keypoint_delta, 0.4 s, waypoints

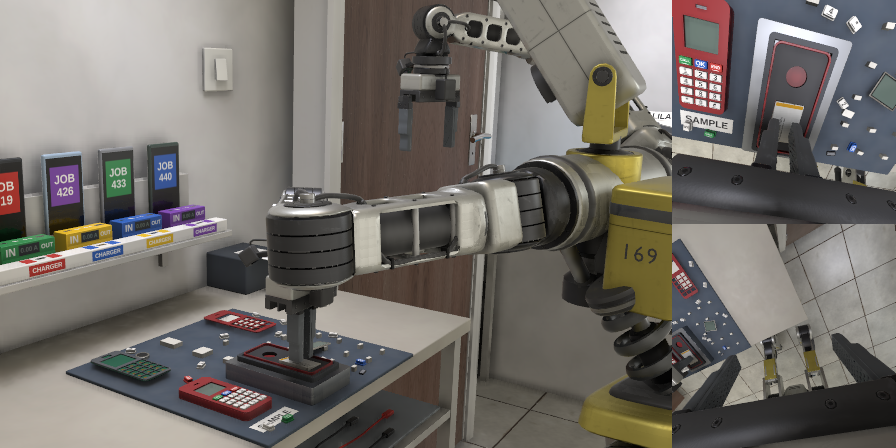R 169 134 1375, 0 100 0, 73 0 68, 110. L -42 407 1045, -1 100 0, 56 0 83, 13. Base. Camera 466, 0 20 98, 100 -2 0

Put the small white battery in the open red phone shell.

R500500500 L498517502501500499501501499
